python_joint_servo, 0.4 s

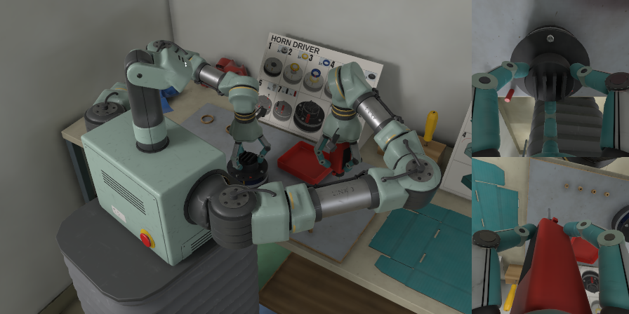R joints 90 38 -72 111 -133 136 123, 450 -171 1053, -1 0 -100, 17 99 0, 41, tips 0 -28 144, 26 13 145, -25 13 145. L joints 86 36 -95 119 -128 103 1, 419 132 910, 0 0 -100, 64 -77 0, 59, tips 0 36 146, 33 -19 146, -33 -19 146. Torso joints 372. Base. Camera -456 -784 1986, 51 57 -64, 71 -70 -5
right.servo_j([1.578, 0.664, -1.257, 1.943, -2.330, 2.370, 2.155])
right.gripper.move(0.041)
right.move_thumb(0.000, -0.028, 0.144)
right.move_index(0.026, 0.013, 0.145)
right.move_middle(-0.025, 0.013, 0.145)
left.servo_j([1.504, 0.620, -1.651, 2.077, -2.242, 1.800, 0.023])
left.gripper.move(0.059)
left.move_thumb(0.000, 0.036, 0.146)
left.move_index(0.033, -0.019, 0.146)
left.move_middle(-0.033, -0.019, 0.146)
torso.move(0.372)
base.move(0.000, 0.000, 0.000)

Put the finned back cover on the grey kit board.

right.servo_j([1.580, 0.663, -1.257, 1.942, -2.329, 2.372, 2.155])
right.gripper.move(0.026)
right.move_thumb(0.000, -0.004, 0.133)
right.move_index(-0.008, -0.005, 0.124)
right.move_middle(0.008, -0.004, 0.124)
left.servo_j([1.557, 0.624, -1.628, 2.088, -2.196, 1.837, 0.006])
left.gripper.move(0.044)
left.move_thumb(0.000, 0.007, 0.134)
left.move_index(-0.005, 0.003, 0.126)
left.move_middle(0.004, 0.002, 0.126)
